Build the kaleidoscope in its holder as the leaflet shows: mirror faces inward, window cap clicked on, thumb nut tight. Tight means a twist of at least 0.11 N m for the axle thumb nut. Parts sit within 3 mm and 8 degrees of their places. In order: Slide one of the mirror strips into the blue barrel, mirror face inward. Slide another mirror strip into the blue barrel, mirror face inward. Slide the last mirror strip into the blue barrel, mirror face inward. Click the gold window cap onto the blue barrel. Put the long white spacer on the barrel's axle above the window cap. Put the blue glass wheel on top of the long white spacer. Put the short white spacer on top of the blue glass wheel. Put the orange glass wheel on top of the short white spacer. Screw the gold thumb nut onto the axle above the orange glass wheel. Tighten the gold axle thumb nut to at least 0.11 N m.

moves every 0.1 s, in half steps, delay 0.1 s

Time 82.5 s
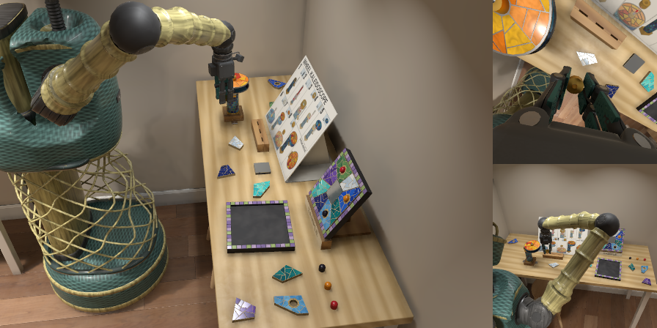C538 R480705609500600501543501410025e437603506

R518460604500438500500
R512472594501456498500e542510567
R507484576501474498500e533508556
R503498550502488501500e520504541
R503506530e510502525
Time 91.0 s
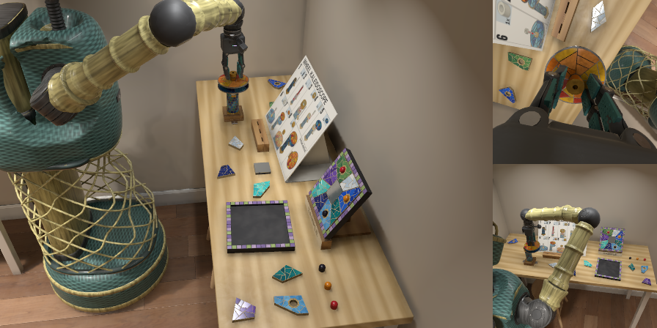C538 R487701641500600500407500464038e454609529

R498502499499396498500e525550482
R498500499498398499500
R500500500500398500500e524546486
R500500500501396498500
R500502500501396498500e520544489
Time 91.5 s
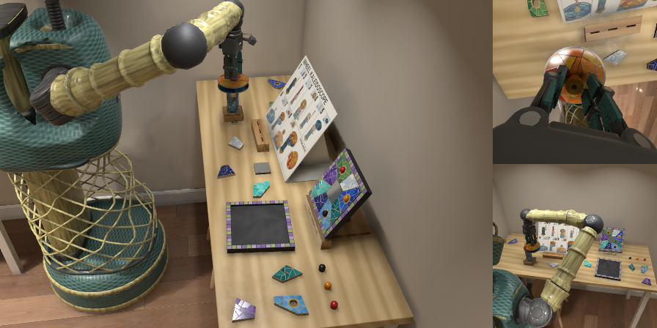C538 R486701641500600500480500402038e461623524

R498500499498398499500
R500502500498396499500e517542492
R500500500501396498500
R500502500500402500500e515538491
R500500500500436500500
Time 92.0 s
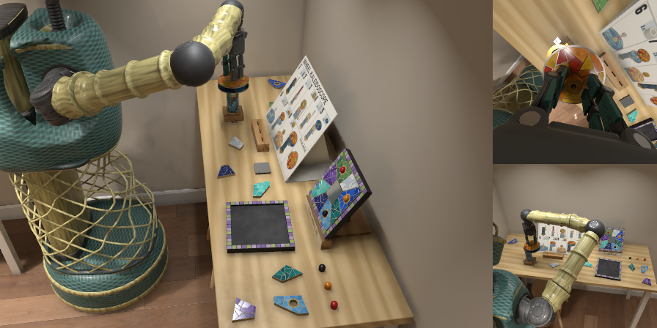C538 R486701640500600500571500430038e465634522

hold
hold
R498500499500500500462
R500500500
hold
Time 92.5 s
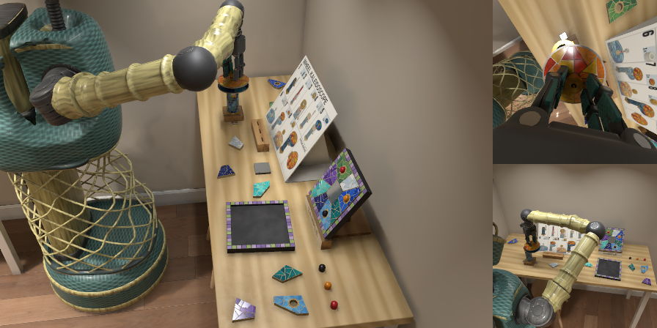C538 R486702640500600500583500445027e466637521

hold
R499500502500506500500
R499500502500540500500e496488501
R499498502500580500500
R499498502499600502500e486464507
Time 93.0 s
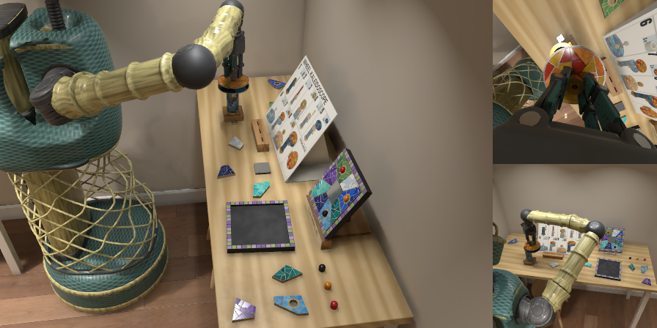C538 R486702641500600500569500428025e466636522

R499498502501604502500
R500498500502604501500e484462506
R500498500500604500500
R499498502500604500500e481460509
R499498502502604501500
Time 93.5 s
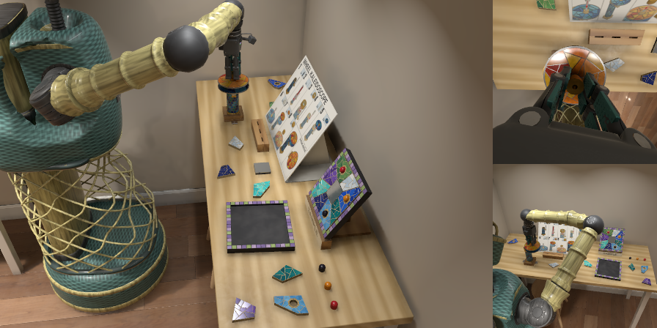C538 R486702641500600500477500403025e461624524

R500498500502604501500e479458511
R500498500502604501500
R499498502502604501500e475454518
R499498502500602500500
R502498501499604502500e471452523
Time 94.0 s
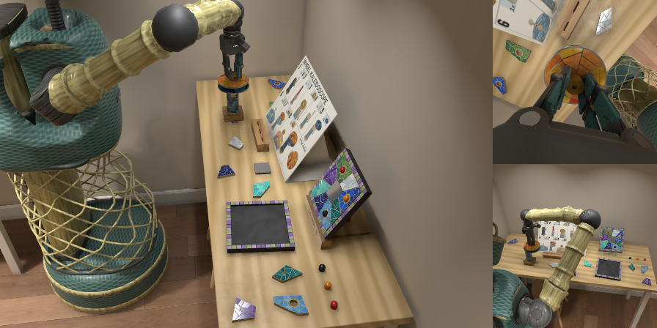C538 R486702641500600500405500468025e455612528

R500498500501604502500
R500498500500604500500e468450529
R499498502499602502500
R499498502499604502500e463448538
R500498500501602502500
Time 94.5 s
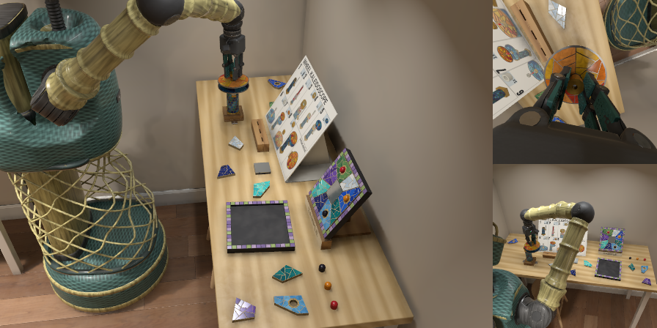C538 R487702641500600500422500562025e447599536

R500498500502602501500e458450543
R499498502499604502500
R499498502499604502500e453450554
R498498501500602500500
R498498499502604501500e449456559
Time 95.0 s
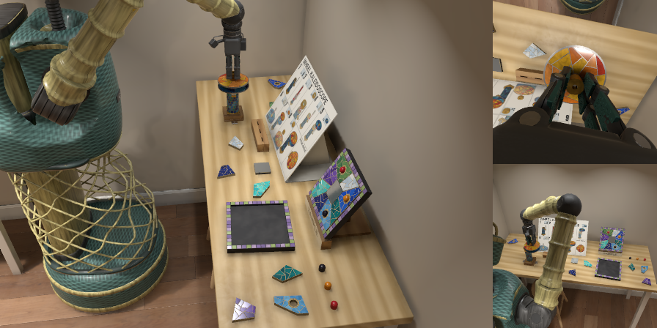C538 R486702640500600500510500600025e434584550

R499498502502604501500
R499498502499604502500e449464567
R499498502500602500500
R500498500500602500500e445472574
R498498501499602502500
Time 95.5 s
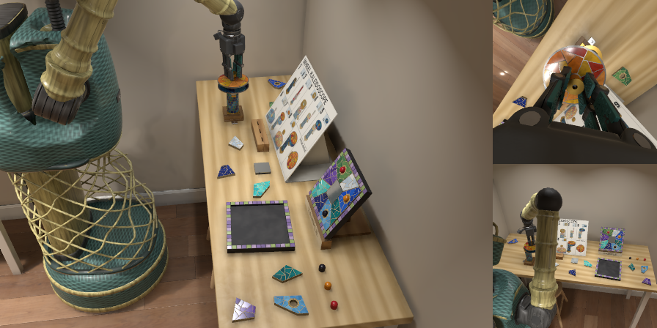C538 R486702640500600500589500545025e420574569

R498498501499604502500e445482583
R498500501499602502500
R498500499499602502500e451494584
R499500502499598502500
R499500502499562502500
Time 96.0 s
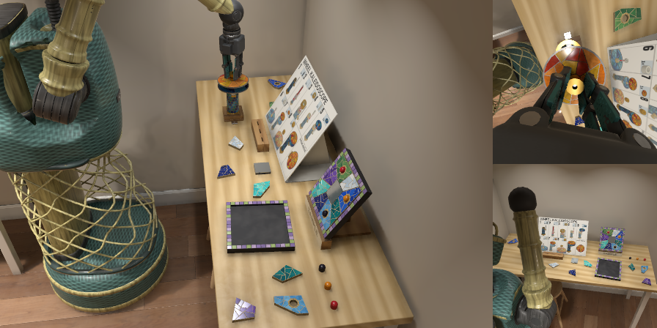C538 R486702640500600501586500450025e405569591

R498500501499522502500
hold
hold
hold
hold
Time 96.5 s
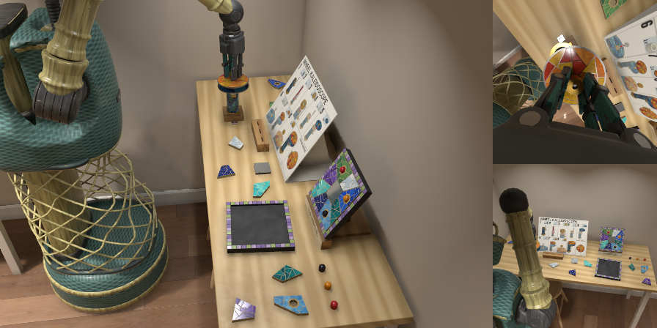C538 R486702640500600501575500434025e401570599

hold
hold
R499500502500500500513
hold
R499500502499498502500
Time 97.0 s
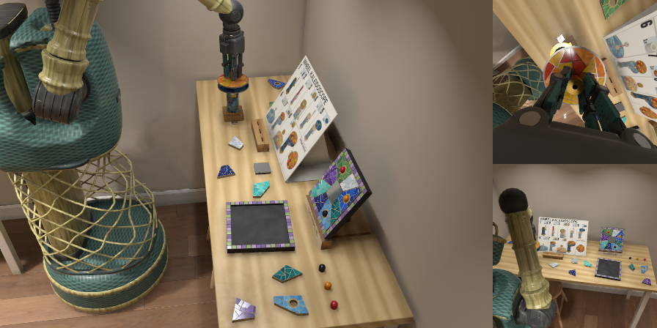C538 R486701641501600500575500434031e401570599

hold
R501500498500490500500e508498484
R498498499500450500500e525498451
R498500499500412500500
R503502497501400498500e551504416
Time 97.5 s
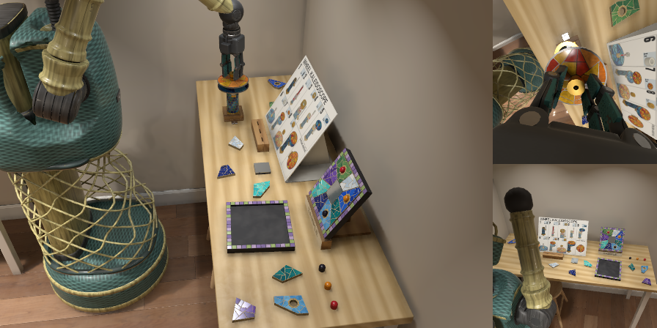C538 R486701641500600500590500456038e404570594

R502500499501398498500
R499498502500396500500e556516413
R500498500500398500500
R502500499500398500500e554526421
R500500500501396498500e556532422
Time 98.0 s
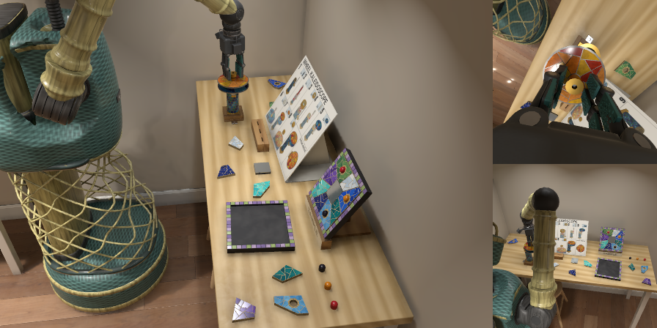C538 R487702640500600500585500552038e418573571

R499500502501398498500
R500500500500398500500e553540431
R500500500498398499500e555546432
R500500500500398500500
R500500500500398500500e548550442
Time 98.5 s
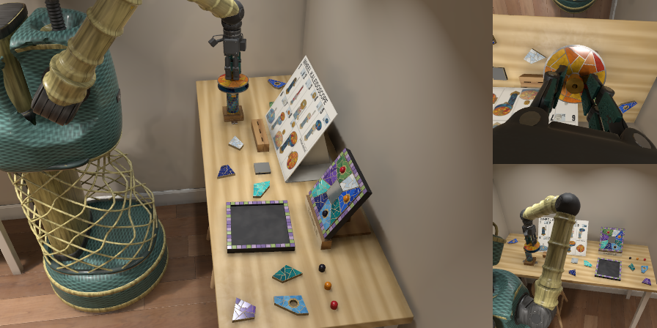C538 R487702640500600500502500600038e433583551

R499500502501398498500
R499500502501398498500e543552454
R500500500498398499500
R500502500498396499500e541554461
R500500500501396498500
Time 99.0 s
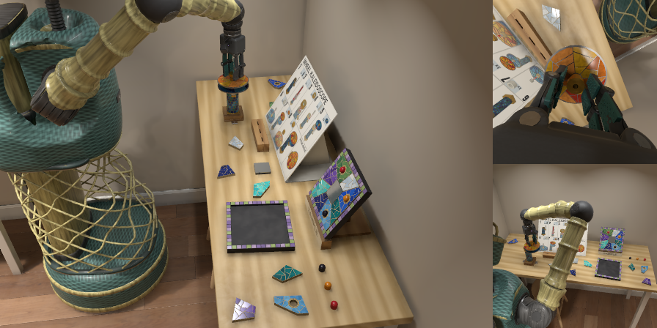C538 R487701641500600500417500556038e445597538

R500500500501396498500e534554466
R498500499500396500500
R500502500500398500500e531552475
R499500502501398498500
R498500499499398498500e525548482
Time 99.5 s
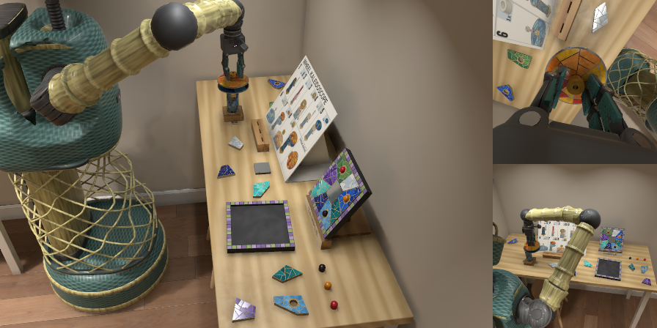C538 R487702641500600500408500461038e455612528

R498500499498396499500
R500502500500396500500e524548486
R499502502501398498500
R498502499501398498500e520544489
R500500500498396499500
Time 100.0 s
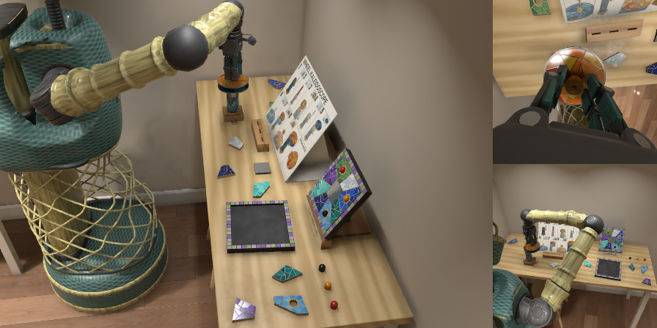C538 R486702641500600500484500401038e461624524

R501500498498398499500e519542492
R500500500500396500500
R500502500500396500500e516540494
R500500500501408498500
R500500500501446498500
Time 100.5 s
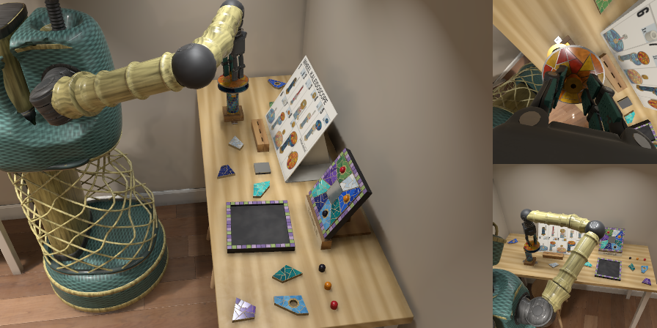C538 R486702640500600500573500432038e466635522

R499498502500482500500
R498500501
R500502500500500500462
R500500500
hold
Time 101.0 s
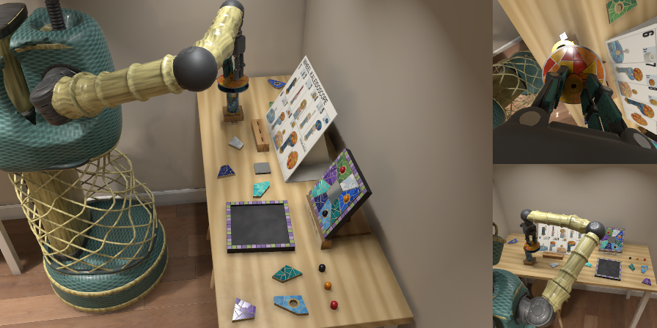C538 R486702640500600500583500445027e467637521

hold
R500498500500512500500e500502500
R500498500500550500500
R500498500499586502500e490472506
R499498502499600502500
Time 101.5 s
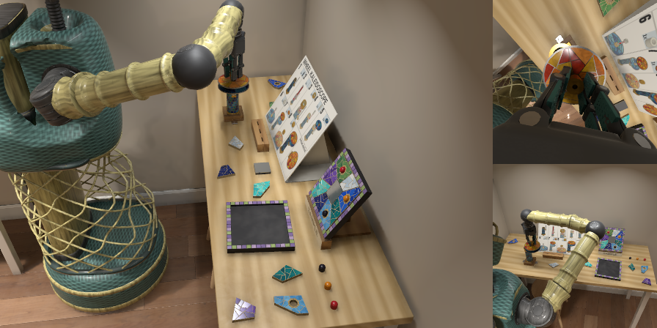C538 R486702640500600500566500425025e466636522

R499498502500602500500e486464507
R499498502500604500500
R500498500502604501500e481460508
R499498502502602501500
R499498502502604501500e480458511
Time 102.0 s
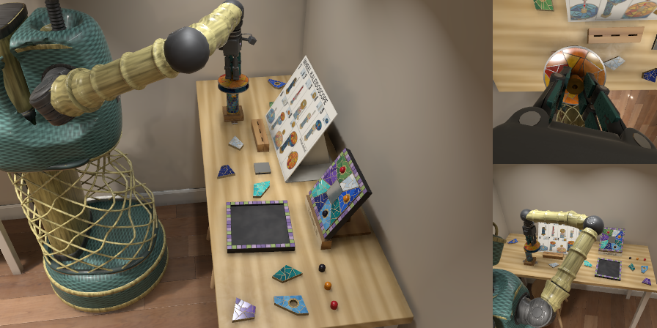C538 R486702640500600500473500404025e462625524

R502498501502604501500
R502500501502604501500e476458512
R500500500500604500500
R499500502500602500500e474454520
R499500502500604500500
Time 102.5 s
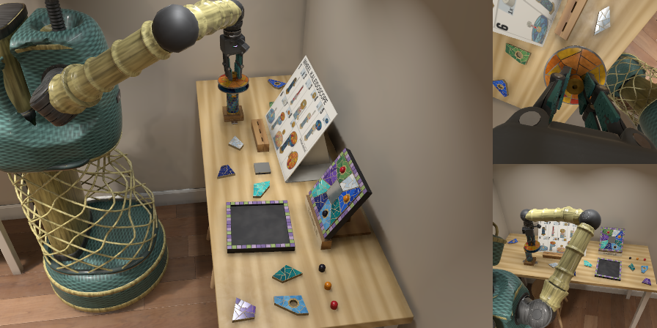C538 R486702641500600500404500471025e455613528

R500500500502602501500e471452523
R500500500501602502500
R502500501501604502500e467452531
R499500502499604502500
R499500502499602502500e463450540
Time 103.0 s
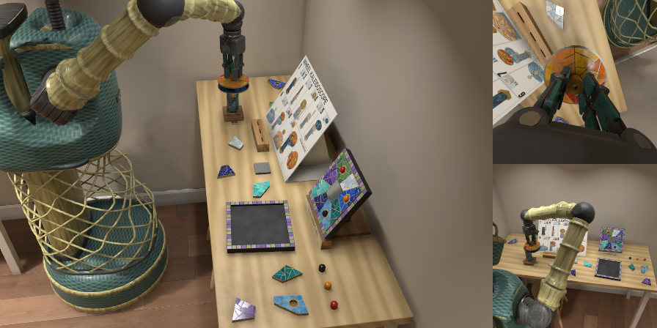C538 R487702640500600500424500565025e447599536

R499500502500602500500
R500500500501604502500e459452545
R499500502501604502500
R499500502500602500500e452456556
R499500502500602500500
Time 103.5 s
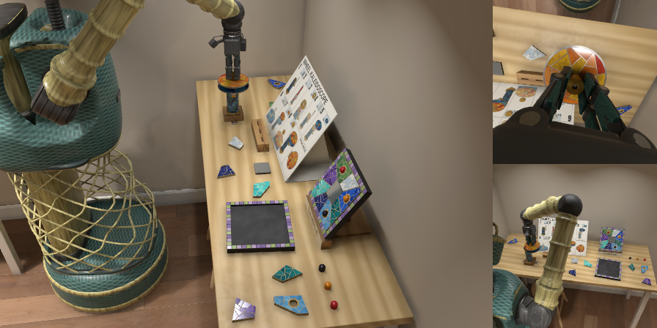C538 R486702640500600500514500599025e435585549

R500500500500604500500e450458565
R499500502500604500500
R499500502499604502500
R499500502499602502500e447474575
R498500501500602500500
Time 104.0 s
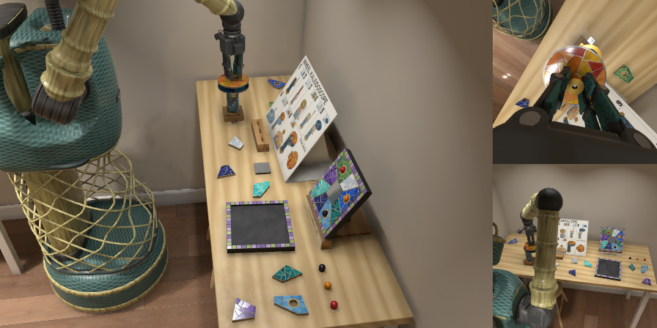C538 R486702640500600500591500542025e421574568

R498502501500604500500e447482581
R498502501499602502500
R499502502499602502500
R499502502499594502500e456500579
R498502501499554502500
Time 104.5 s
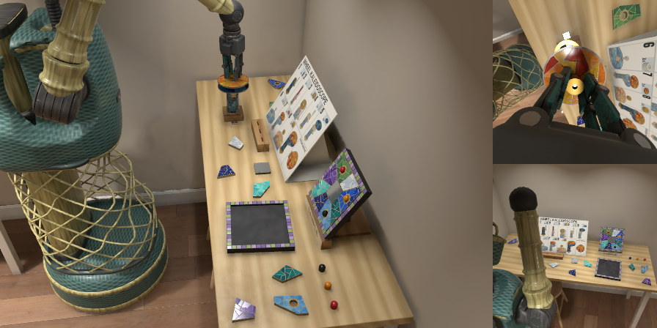C538 R487702640500600500584500446025e406569591

hold
hold
R499502502500500500500
hold
hold
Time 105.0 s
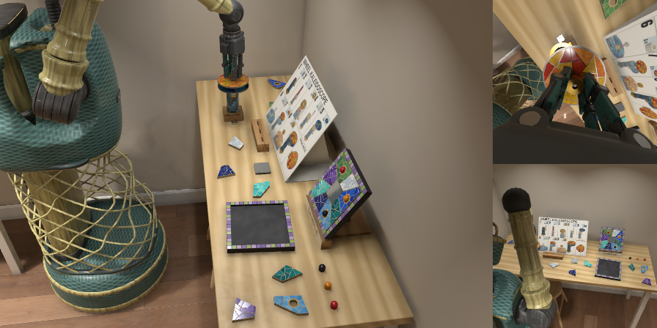C538 R486702640501600500575500434025e403570596

hold
hold
R498502501500498500513
hold
R499500502
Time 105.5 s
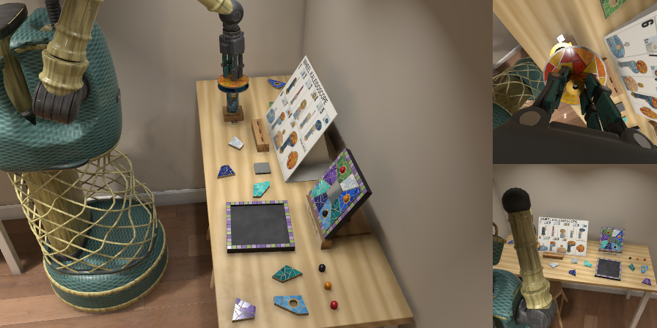C538 R486702640500600500575500434038e403570596

hold
R500498500500474500500
R500500500500430500500e536500441
R501500498500402500500
R502500499500394500500e555510411
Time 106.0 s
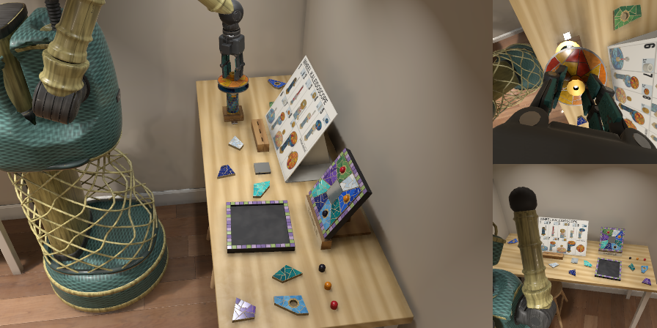C538 R486702641500600500593500464038e406570590

R500498500501394498500
R500498500501394498500e556520413
R500500500498394499500
R502500501498394499500e558534420
R500500500500394500500
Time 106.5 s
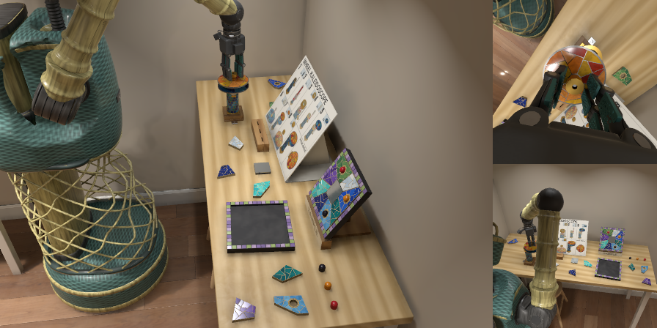C538 R486702640500600500578500562038e421574568

R501500498500394500500
R500500500501394498500e555546432
R499500502501394498500
R500502500500394500500e551554441
R500500500500394500500
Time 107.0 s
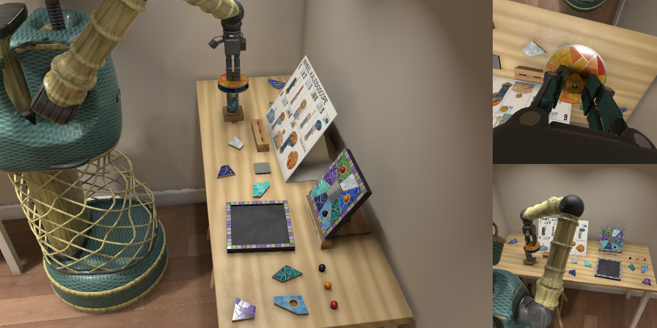C538 R487702640500600500487500599038e436586547

R500500500500394500500e546556450
R500500500499394498500
R500502500499392498500e541556461
R499500502500394500500
R500500500500394500500e535556468
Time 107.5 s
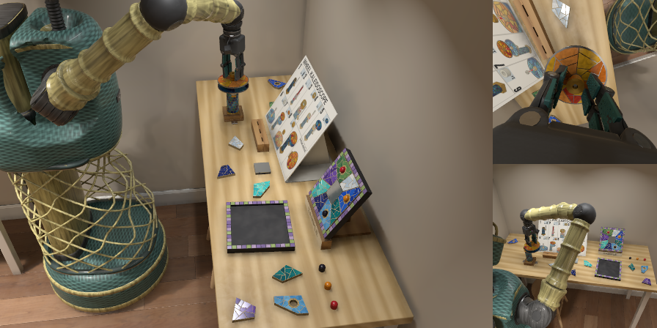C538 R486702641500600500408500539038e448601534

R498500501501394498500
R498500501501394498500e529552477
R500500500498394499500
R501502498498394499500e527550482
R500502500501394498500
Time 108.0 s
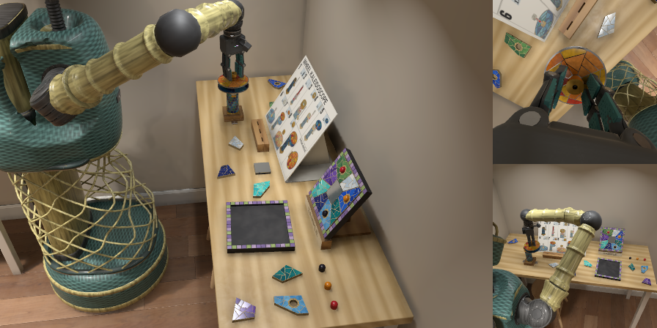C538 R487702641500600500419500441038e457615527

R498502499501394498500e523548485
R498500499498396499500
R500500500498398499500e519542491
R499500502500398500500
R500502500500398500500e517540492
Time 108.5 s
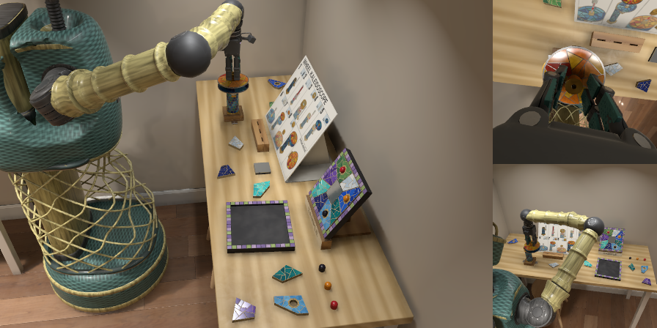C538 R486702641500600500507500400038e463628523

R500500500501400498500e517540492
R500500500501412498500
R500500500500450500500
hold
R499500502500498500500
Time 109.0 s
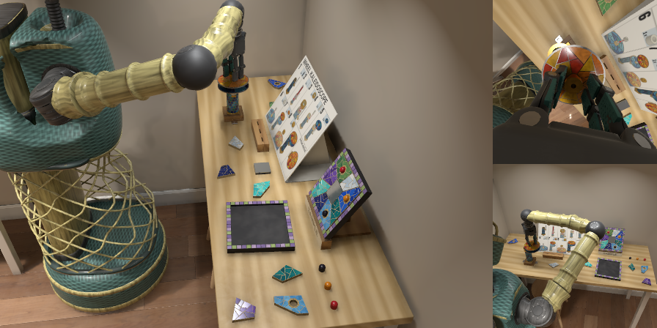C538 R486702640500600500571500429038e466636521

R500500500500500500462
hold
hold
hold
R499500502500514500500e499500502
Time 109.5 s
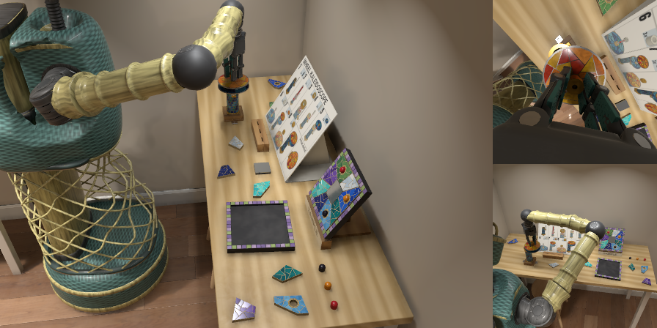C538 R486702640500600500571500429025e466636521

R499500502500554500500
R499500502499588502500e488470505
R499500502499602502500e488468505
R500500500500604500500
R500500500502604501500e481460508
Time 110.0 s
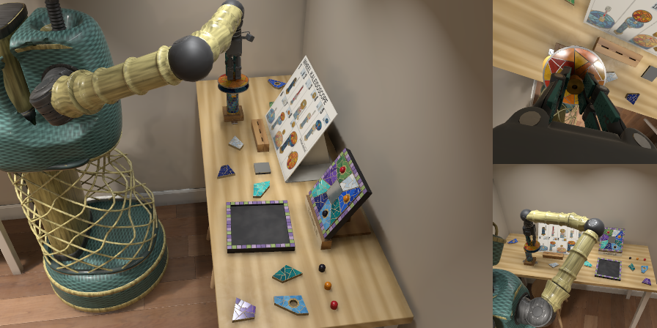C538 R486702641500600500510500401025e464631523

R499498502500604500500e483464508
R499498502499604502500
R499498502502604501500e478456513
R500498500502606501500
R502498501502606501500e475454516
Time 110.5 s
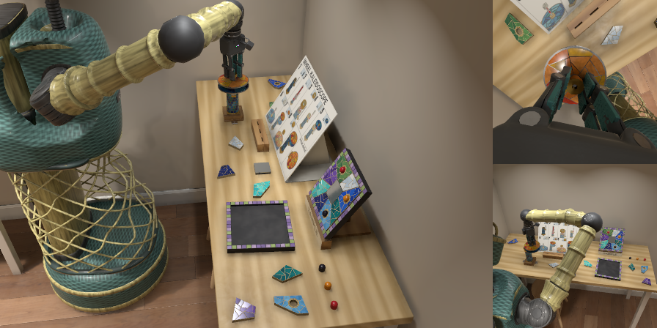C538 R486702641500600500422500438025e459619526

R499498502500604500500
R499498502500604500500e474452522
R500498500502604501500
R500498500501606502500e468450527
R499498502499606502500
